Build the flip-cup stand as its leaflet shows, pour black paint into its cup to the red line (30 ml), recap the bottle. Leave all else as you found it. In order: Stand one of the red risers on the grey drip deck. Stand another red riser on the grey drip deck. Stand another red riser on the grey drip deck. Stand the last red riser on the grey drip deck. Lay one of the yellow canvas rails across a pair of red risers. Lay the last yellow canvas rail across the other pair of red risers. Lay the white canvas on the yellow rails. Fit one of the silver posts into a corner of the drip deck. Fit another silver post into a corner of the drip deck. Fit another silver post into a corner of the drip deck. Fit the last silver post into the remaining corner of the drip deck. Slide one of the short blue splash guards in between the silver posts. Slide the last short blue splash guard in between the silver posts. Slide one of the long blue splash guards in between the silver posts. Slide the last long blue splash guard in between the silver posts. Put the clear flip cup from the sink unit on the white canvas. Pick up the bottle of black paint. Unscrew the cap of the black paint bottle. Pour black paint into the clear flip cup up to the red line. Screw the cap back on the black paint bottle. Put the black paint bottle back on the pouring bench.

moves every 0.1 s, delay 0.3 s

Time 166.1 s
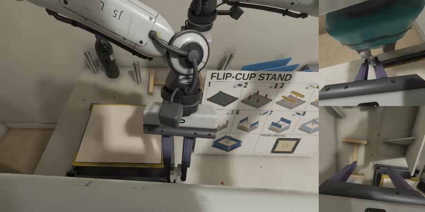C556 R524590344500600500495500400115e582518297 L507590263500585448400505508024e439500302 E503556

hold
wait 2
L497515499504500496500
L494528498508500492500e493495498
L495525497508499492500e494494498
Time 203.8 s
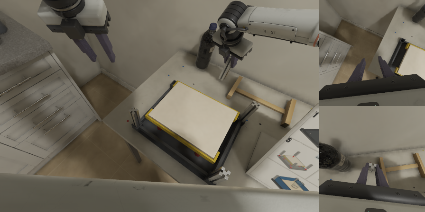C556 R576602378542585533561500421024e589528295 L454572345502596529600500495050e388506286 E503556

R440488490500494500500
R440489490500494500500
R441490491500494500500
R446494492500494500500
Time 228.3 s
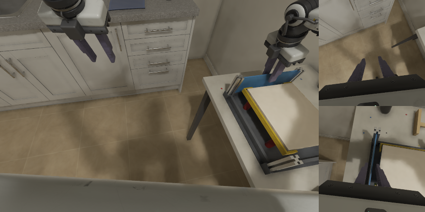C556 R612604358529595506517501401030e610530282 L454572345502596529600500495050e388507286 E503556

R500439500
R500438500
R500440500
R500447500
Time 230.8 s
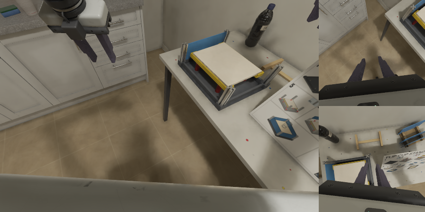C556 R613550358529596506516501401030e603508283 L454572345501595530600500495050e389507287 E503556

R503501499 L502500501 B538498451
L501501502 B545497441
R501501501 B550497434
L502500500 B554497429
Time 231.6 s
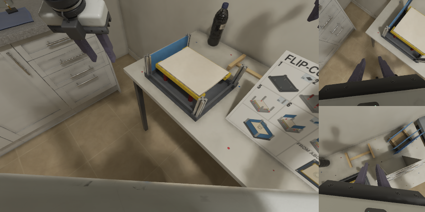C556 R613550358529595506516501401030e603508283 L454572345502596529600500495050e389507286 E503556

R500499499 B545497441
B538498450
L499499499 B530499461
R499499500 B521499473
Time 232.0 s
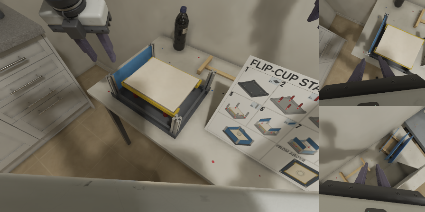C556 R613551358529596505516501401030e603508282 L454572345502596529600500495050e389506286 E503556

L498499498 B510500486
R498499500 L498499498
hold
hold
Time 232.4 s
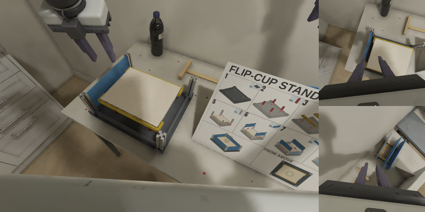C556 R613551358529596505516501401030e603508282 L454572345501596529600500495050e389506286 E503556

R501501501500499500500
hold
hold
R500501498
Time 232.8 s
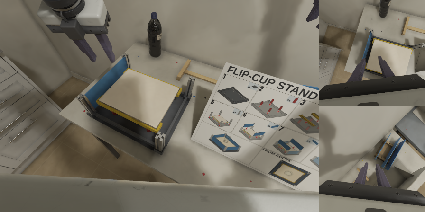C556 R612550358529595506516501401030e602508283 L454572345502596530600500495050e389507286 E503556

R502507492500502499500
R504516484500504498500
R507526473500506496500
R511535464500507494500
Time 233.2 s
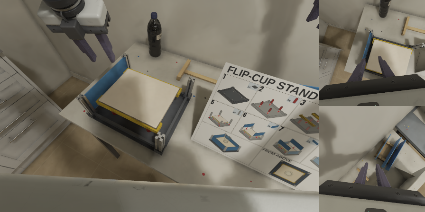C556 R613551358529595506517501401030e603508283 L454572345502596530600500495050e388507286 E503556

R519542463500509493500
R529546469500511493500
R540545481500512493500
R548541493499512492500
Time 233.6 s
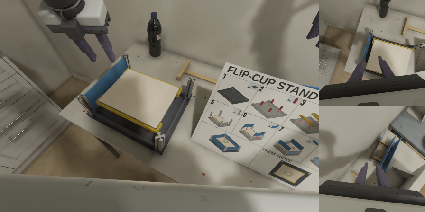C556 R616561347536593504509501400030e614513274 L454572345502596529600500495050e388507286 E503556

R553536504498511492500
R553532511499509493500
R548527512499507494500
R540521510499506495500
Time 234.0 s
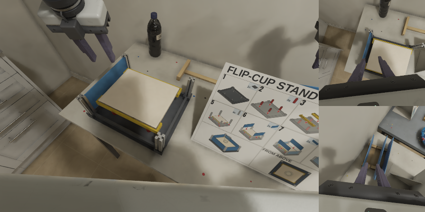C556 R632581338547588497492501400030e621522268 L453572345502596529600500495050e388507286 E503556

R528514508500504496500
R517508506501502497500
R507503504
hold
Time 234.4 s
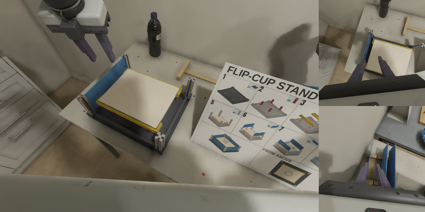C556 R653593342553584488479499402030e616528276 L453572345502596530600500495050e388507286 E503556

hold
hold
hold
R501511500
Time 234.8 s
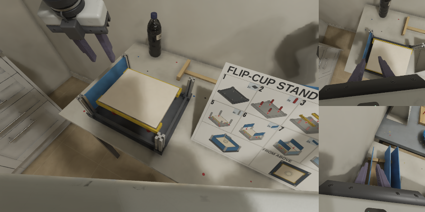C556 R657595344555583487477500403030e614530278 L454572345502596530600500495050e388507286 E503556

R501523500
R501530501
R500530501
R500524500
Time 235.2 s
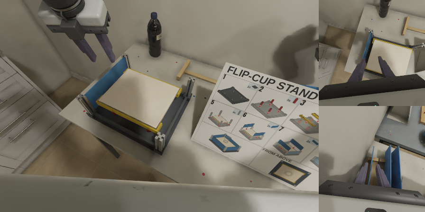C556 R658599344555583487477500403030e614530278 L454572345502596530600500495050e389507286 E503556

R500517500
R500509500
hold
hold
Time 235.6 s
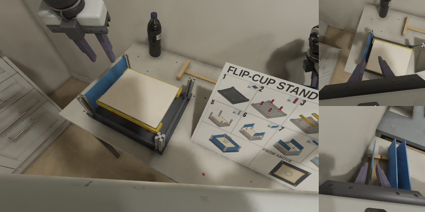C556 R658610344555583487477500403030e612536280 L454572345502596529600500495050e388507286 E503556

R500500500500500500470
hold
R500500500
hold
hold
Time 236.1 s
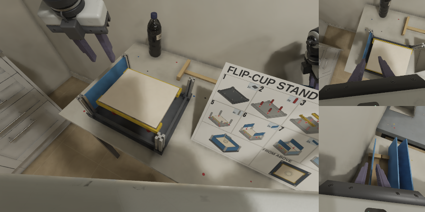C556 R658612344555583487477500403030e612537280 L454572345502596529600500495050e388507286 E503556

hold
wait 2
R500489500
R500477500
R500462501
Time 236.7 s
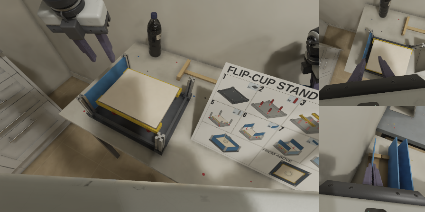C556 R658612344555583487477500403003e612537280 L454572345502596529600500495050e388507286 E503556

R500451501
R500442500
R499438500
R499437500
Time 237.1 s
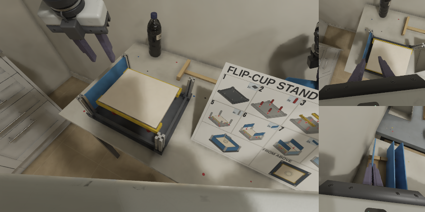C556 R658602344555583488478500403003e613533279 L453572345502596529600500495050e388507286 E503556

R500437500
R500437501
R500437500
R497437500499500499500
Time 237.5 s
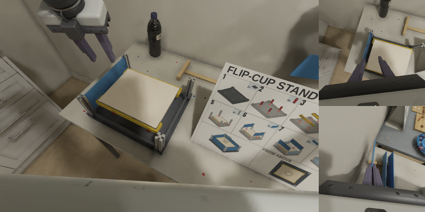C556 R658576344555583488477501403003e613522278 L454572345502596529600500495050e388507286 E503556

R492439499499499499500
R478445497500496499500
R465454495500491499500
R457471493500488500500e514480476
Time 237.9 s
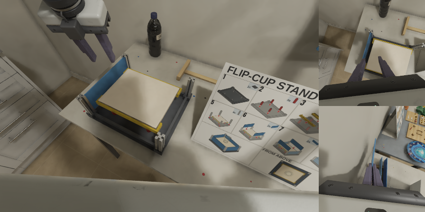C556 R657548344554583487477500403003e606510281 L453572345502596529600500495050e388507286 E503556

R453487493500486500500e515481474
R448497492499485501500e510480475
R442502491499484501500e504478478
R437504490499484501500e498477481
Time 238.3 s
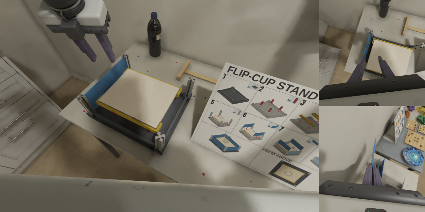C556 R643528342557582495490501401003e606500276 L454572345502596529600500495050e388507286 E503556

R436504490499484502500e495481487
R436504490499483502500e494487493
R436504490499483502500e490484495
R435504491499483501500e485483497
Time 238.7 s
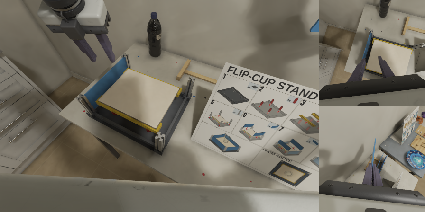C556 R619527339558581508514500401003e608490266 L453572345502596529600500495050e388507286 E503556

R435504490499483501500e484486502
R435504490499483501500e483489505
R435504490499483502500e480489507
R435504491500483502500e477490508
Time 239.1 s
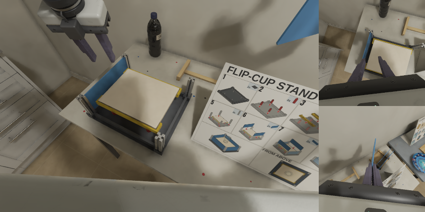C556 R591528335553582522539500408003e604483263 L453572345502596529600500495050e388507286 E503556

R434503490500483501500e475490509
R434503490499483501500e472490510
R435504490499483501500e470491510
R436509490500482501500e470495511
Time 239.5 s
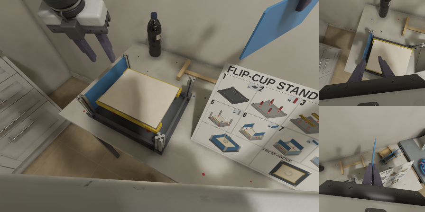C556 R563529331546582534561500421003e595478266 L453572345502596529600500495050e388507286 E503556

R437516490500480501500e472498512
R445528491499483501500e474502514
R458543493499490501500
R474555496
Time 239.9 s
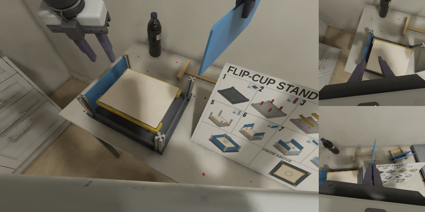C556 R535531326535582545579499439003e582474270 L454572345502596529600500495050e388507286 E503556

R488561498500499501500e487521524
R496558499500499501500
R499550499
R500538499
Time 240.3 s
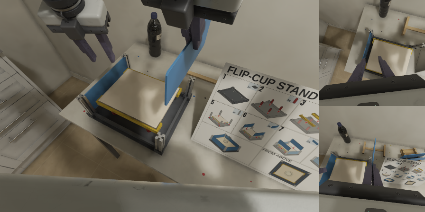C556 R516548323528582549588499453003e570477278 L454572345502596529600500495050e389507286 E503556

R500524499
R500512499
R500505499
hold
